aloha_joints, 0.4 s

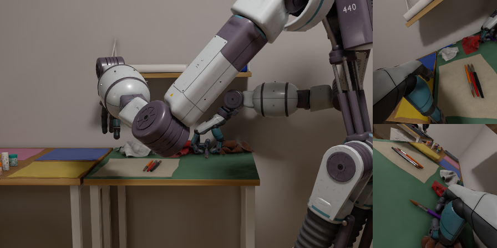R joints 38 40 -38 90 56 -53 -17, 691 -224 762, 1 0 -100, 75 66 0, 12, tips 24 36 133, 26 81 136, 9 54 93. L joints 37 34 -19 103 43 -74 -3, 706 245 913, 1 0 -100, -89 46 -1, 119, tips 21 13 152, 30 -130 154, 6 -130 154. Torso joints 540. Base. Camera -784 1398 1202, 69 -71 -14, -72 -70 -1
[0.639, 0.590, -0.325, 1.789, 0.752, -1.298, -0.057, 1.00, 0.021, 0.013, 0.152, 0.030, -0.130, 0.154, 0.006, -0.130, 0.154, 0.671, 0.694, -0.661, 1.568, 0.971, -0.920, -0.299, 0.10, 0.024, 0.036, 0.133, 0.026, 0.081, 0.136, 0.009, 0.054, 0.093, 0.540, 0.000, 0.000, 0.000]

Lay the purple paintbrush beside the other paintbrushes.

[0.639, 0.590, -0.325, 1.789, 0.752, -1.298, -0.057, 1.00, 0.021, 0.013, 0.152, 0.030, -0.130, 0.154, 0.006, -0.130, 0.154, 0.671, 0.692, -0.662, 1.563, 0.971, -0.916, -0.302, 0.10, 0.024, 0.036, 0.133, 0.026, 0.081, 0.136, 0.009, 0.054, 0.092, 0.540, 0.000, 0.000, 0.000]
